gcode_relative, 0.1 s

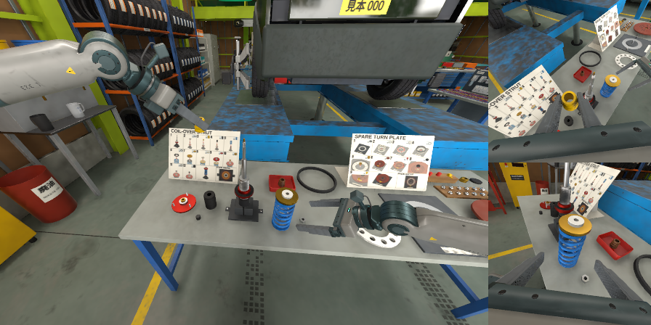R 525 -240 136, 48 63 -61, 79 -61 0, 122. L 643 142 452, 47 -49 -74, -72 -69 0, 37. Base. Head 0 36. Camera 143 -1 662, 81 0 -59, 0 -100 0

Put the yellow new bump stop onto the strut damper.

T1 G91 G1 X-0.1 Y0.2 Z-1.1 A0.1 B0.0 C0.3 S122.4
T2 G91 G1 X1.1 Y-24.0 Z1.0 A-0.1 B0.0 C-1.2 S31.0
